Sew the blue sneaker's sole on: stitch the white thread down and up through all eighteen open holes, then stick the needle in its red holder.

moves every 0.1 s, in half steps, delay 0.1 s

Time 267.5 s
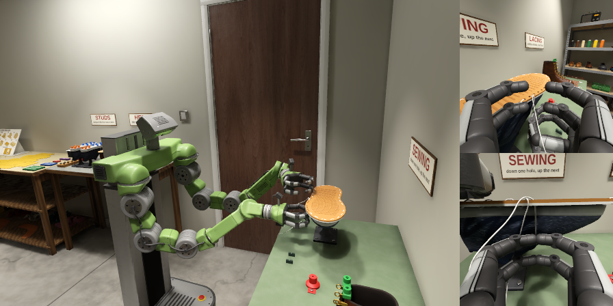C514 R569634496593500463463499407000t518494630i518506631m482505631r482494631e444669521 L565605515519500402402500481019t518517630i518482630m482482630r482518630e496653592

R449520471481494507500 L473498570
R434502451458488515500 L481498544t500499500i500502499m500502499r500498499
R427484437438484522500 L488498523i500501500m500501500r500499500
R427474432424480522500 L494500505t500501500i500502500m500502500r500498500
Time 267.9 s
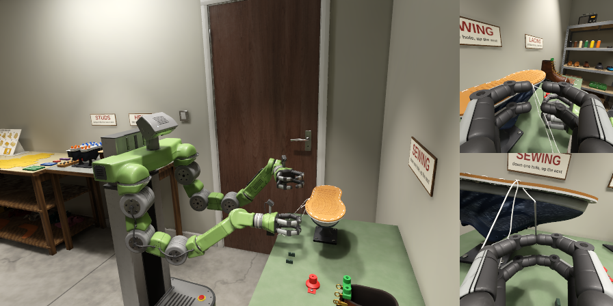C514 R557634487595500470471469409000t518494630i518506631m482505631r482494631e431673516 L561605523519500402402500481013t518515630i518486630m482485630r482515630e493656598

R432472432417478520500 L496502500500498500500t500498499i500505498m500505498r500495498
R432470432412478519500 L491508495500494500500t500499500i500501500m500501500r500499500
R428468430408476516500 L484518490500488500500i500499501m500499501r500501501
R429468431402474512500 L477528484500482500500t500500501
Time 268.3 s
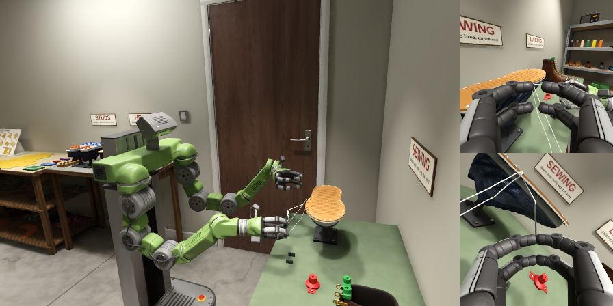C514 R543629472599500486492418444000t518494630i518506631m482505631r482494631e424674508 L560607522524500403403500476010t518514630i518488630m482487630r482512630e490659597

R435466440398474507500 L471536480500478500500
R452470463396474504500 L467540476500474500500i500499500
R480474500394476500500 L467542476500472500500
R507478534394480494500 L468540477500472500500
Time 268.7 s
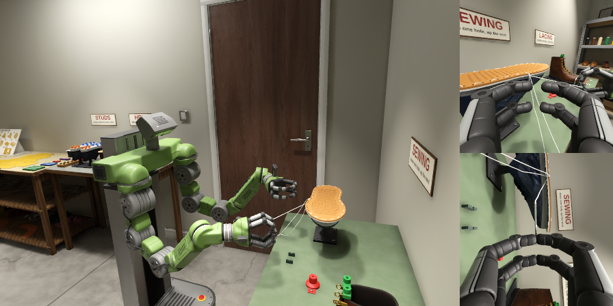C514 R533622466600500507498404526000t518494630i518506631m482505631r482494631e425673498 L553617516544500410410500456012t518514631i518486631m482486631r482513631e477669595

R525482559397482490500 L468540479500472500500
R533482571397482486500 L468542479500472500500
R535484572396482484500 L468542477500474500500
R534484570399484480500 L468542477500472500500
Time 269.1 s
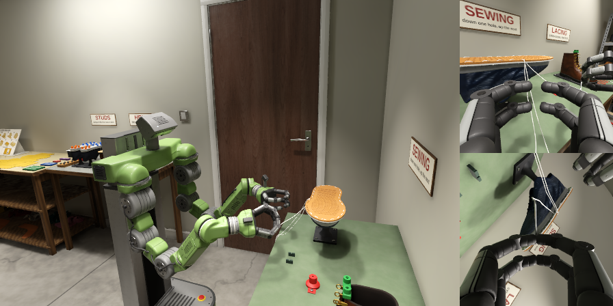C514 R539619479598500519484442580000t518494630i518506631m482505631r482494631e432673497 L548625512559500419419500441012t518514631i518486631m482486631r482513631e463677594

R530486565409484478500 L468542477500472500500
R525486555425486481500 L469540475502474499500
R515490537450492488500 L472534469501478497500
R507494521472496493500 L479524459499482498500
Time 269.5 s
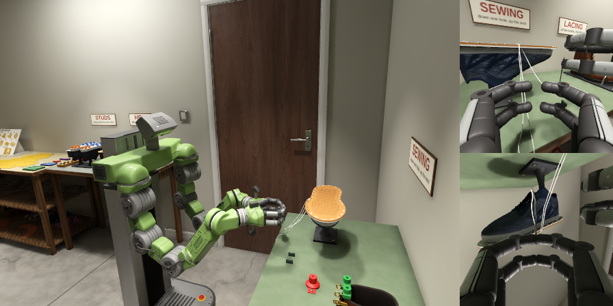C514 R545616490596500528472495596000t518494630i518506631m482505631r482494631e438672498 L542634507573500432432500427012t518514631i518486631m482486631r482513631e454681593

R502496508489498496500 L485514448500488500500
L488506446
L494502459
L497498475
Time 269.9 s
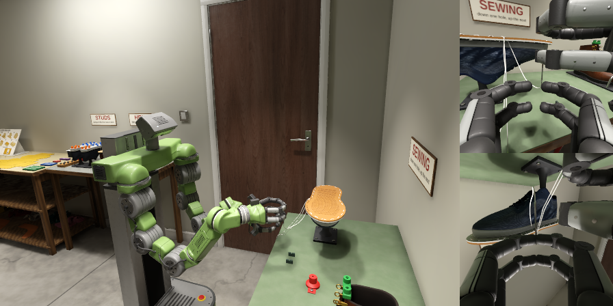C514 R545616491596500529471500596000t518494630i518506631m482505631r482494631e439672498 L540636495577500436436500423012t518514631i518486631m482486631r482513631e454680587

hold
hold
hold
hold
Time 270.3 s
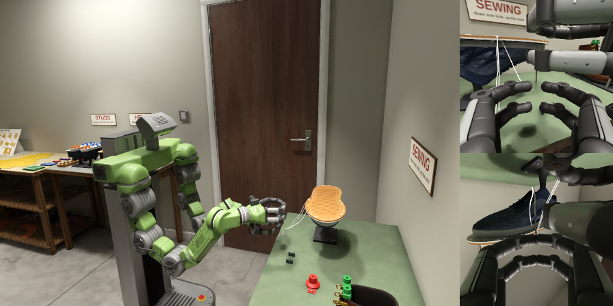C514 R545616491596500529471500596000t518494630i518506631m482505631r482494631e439672498 L540636495576500436436500424012t518514631i518486631m482486631r482513631e455680586

hold
hold
R500500504 L499500503
L500500504
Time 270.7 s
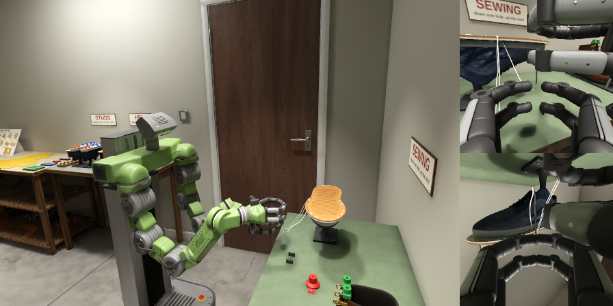C514 R545616491596500529471500596000t518494630i518506631m482505631r482494631e439672498 L540636495576500436436500424012t518514631i518486631m482486631r482513631e455680586

hold
hold
hold
hold
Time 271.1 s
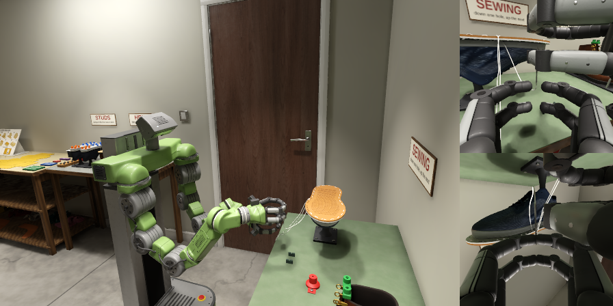C514 R545616491596500529471500596000t518494630i518506631m482505631r482494631e439672499 L540636495576500436436500424012t518514631i518486631m482486631r482513631e455680587

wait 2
L506498495
L513500490502500499500
L520500486
L523500483502500499500
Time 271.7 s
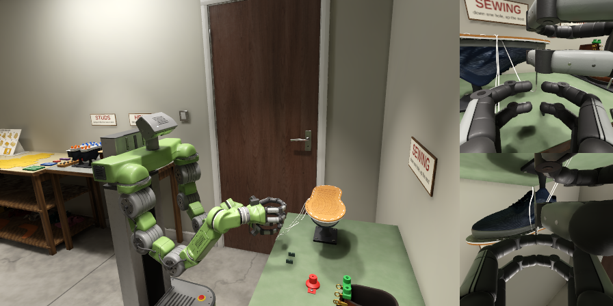C514 R545616491596500529471500596000t518494630i518506631m482505631r482494631e439672499 L542636493576501436436501424012t518514631i518486631m482486631r482513631e457679585

L519498485
L512498492
L504498498
hold
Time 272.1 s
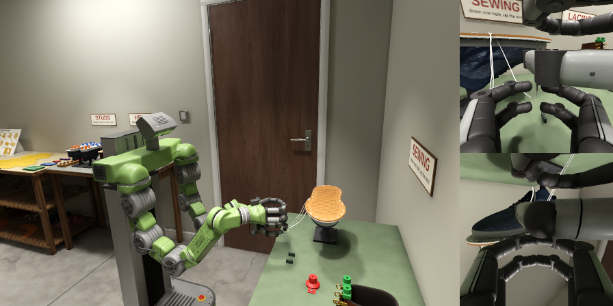C514 R545616491596500529471500596000t518494630i518506631m482505631r482494631e439672499 L546636490576501436436502424012t518514631i518486631m482486631r482513631e459677582

hold
Lt500497500i500503500m500503500r500497500
Lt500495500i500505500m500505500r500495500
Lt500495500i500505500m500505500r500495500
Lt500496500i500505500m500505500r500495500
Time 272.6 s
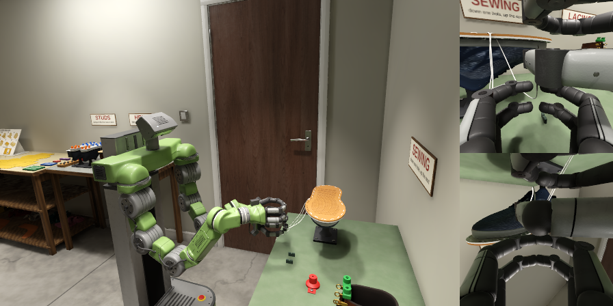C514 R545616491596500529471500596000t518494630i518506631m482505631r482494631e439672499 L546636490576501436436501424003t518509631i518490631m482490631r482509631e459677582

Lt500496500i500505500m500505500r500495500
Lt500496500i500505500m500505500r500496500
Lt500500499i500501499m500502499r500498499
Lt500499497i500504496m500504496r500496496
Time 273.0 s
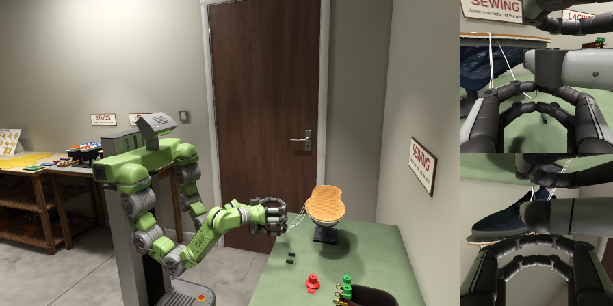C514 R545616491596500529471500596000t518494630i518506631m482505631r482494631e439672499 L546636490576501436436501424000t518507631i518493631m482493631r482507631e459677582

L497500503t500498497i500505496r500495496
Lt500497499m500505497r500494497
Rt500502498i500495497m500495497r500505497 L497498503
Rt500501499i500498499m500498499r500502499
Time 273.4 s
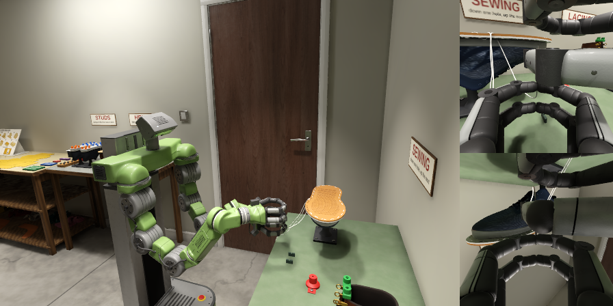C514 R545616491596500529471500596000t518494630i518506631m482505631r482494631e439672499 L546636491576501436436501424000t518507630i518494630m482494630r482506630e458678583

Rt500499500i500501500m500501500r500499500 Li500505498
Rt500499500i500502500m500501500r500499500
Rt500498500i500503500m500502500r500498500
Rt500497500i500503500m500502500r500498500
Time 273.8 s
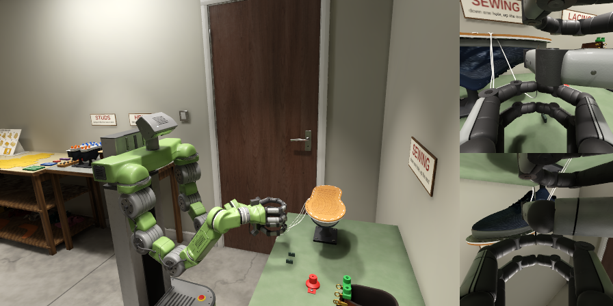C514 R545616491596500529471500596000t518493630i518508631m482507631r482492631e439672499 L545636491576501436436501424000t518507630i518494631m482494630r482505630e458678583

Rt500493500i500506500m500507499r500494499
Rt500495500
Rr500496500
Rt500499500
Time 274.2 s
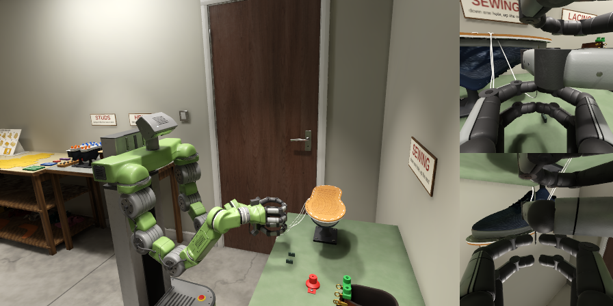C514 R545616491596500529471500596011t518487630i518514631m482514630r482487631e439672499 L545636491576501436436501424000t518507630i518494631m482494630r482505630e458678583

hold
R491496500
R488492497 L504498500
R497476495 L520498495
R517458494 L539498489
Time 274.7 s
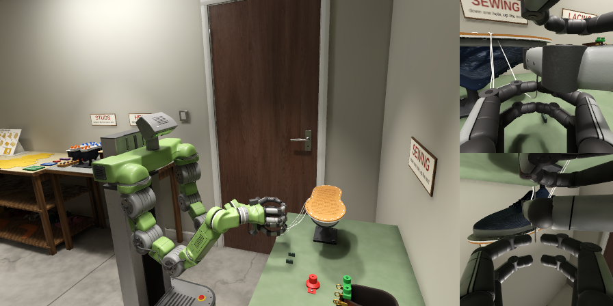C514 R544615491596500529471500596012t518486630i518514631m482514630r482486631e439671498 L546636490576501436436501424000t518507630i518494631m482494630r482505630e460677582

R545448497 L561496485497500499500
R567446502 L576494487
R578462511 L573496502498500501500
R575484519 L561496518
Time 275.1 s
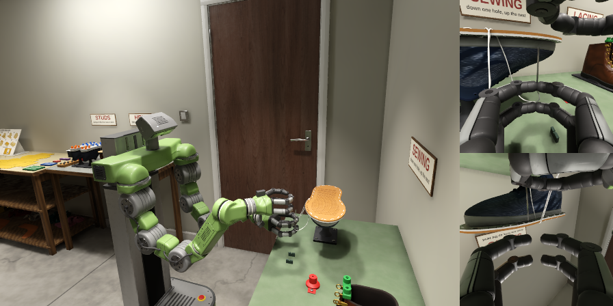C514 R557605490595500530470500595012t518486630i518514631m482514630r482486631e450661495 L562636488577500436436500423000t518507630i518494631m482494630r482505630e468672578

R565498521 L544498528
R553504520 L527496530
R534504513 L514496520
R519502507 L505498511
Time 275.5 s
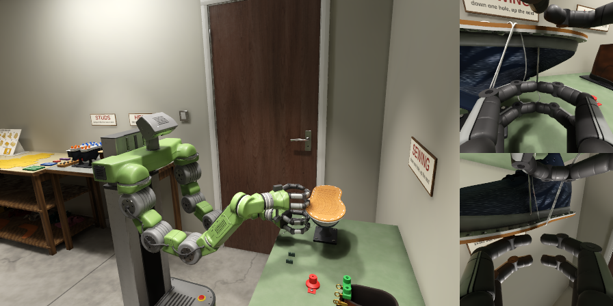C514 R569605494595500530470500595012t518486630i518514631m482514630r482486631e456657497 L569636492576500436436500424000t518507630i518494631m482494630r482505630e471672579

hold
R499500503
hold
hold
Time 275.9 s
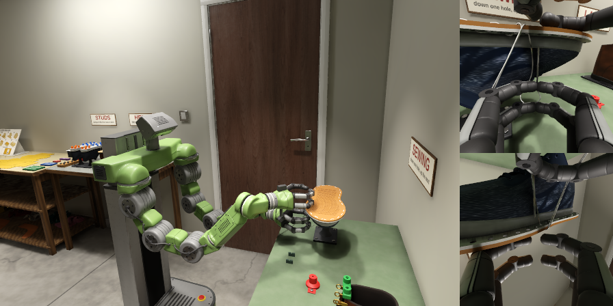C514 R570605494596500529471500596012t518486630i518514631m482514630r482486631e457657497 L569636493576500436436500424000t518507630i518494631m482494630r482505630e471672580

hold
hold
hold
L498496501
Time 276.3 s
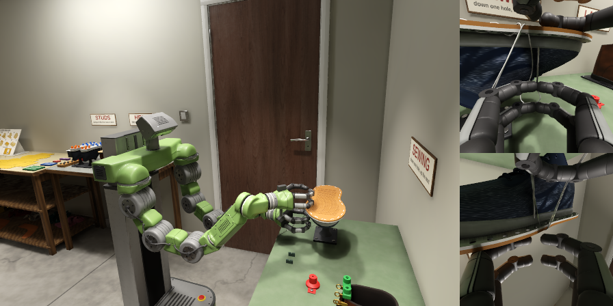C514 R570605494596500529471500596012t518486630i518514631m482514630r482486631e457657497 L569636493576500436436500424000t518507630i518494631m482494630r482505630e471672580

hold
hold
hold
hold
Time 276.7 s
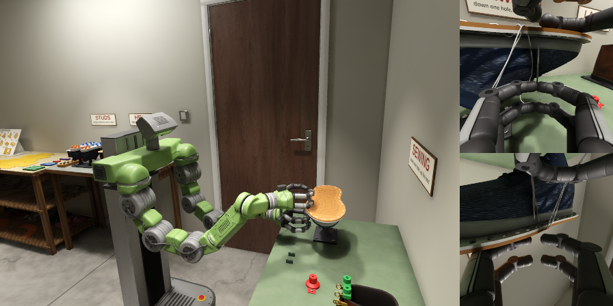C514 R570605494596500529471500596012t518486630i518514631m482514630r482486631e457657497 L569635493576500436436500424000t518507630i518494631m482494630r482505630e471672580

hold
hold
hold
hold
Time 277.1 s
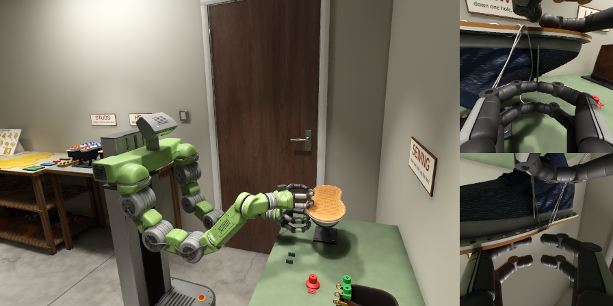C514 R570605494596500529471500596012t518486630i518514631m482514630r482486631e457657497 L569635493576500436436500424000t518507630i518494631m482494630r482505630e471672580

hold
hold
hold
hold
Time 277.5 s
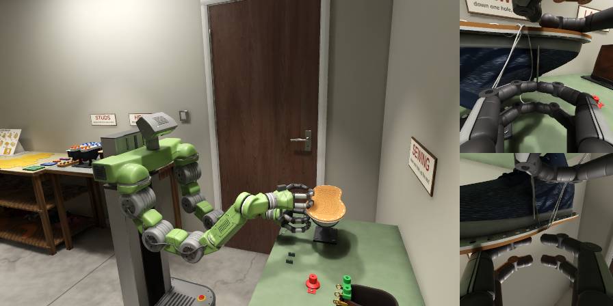C514 R570605494596500529471500596012t518486630i518514631m482514630r482486631e457657497 L569635493576500436436500424000t518507630i518494631m482494630r482505630e471672580

L498496501
L498494501
L499488503
L499482503
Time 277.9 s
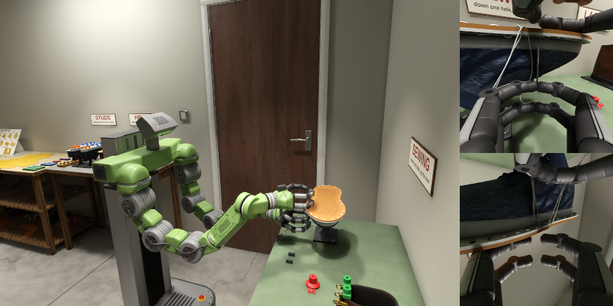C514 R570605494596500529471500596012t518486630i518514631m482514630r482486631e457657497 L569635493576500436436500424000t518507630i518494631m482494630r482505630e472671579

L499474503
L499468503
L499464503
L498462501
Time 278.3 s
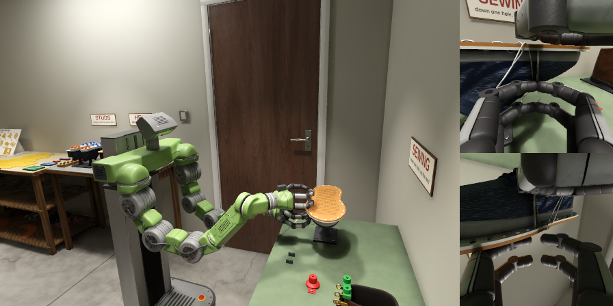C514 R570605494596500529471500596012t518486630i518514631m482514630r482486631e457657497 L570628493576500436436500424000t518507630i518494631m482494630r482505630e473668578

L498470501
L498480501
hold
hold
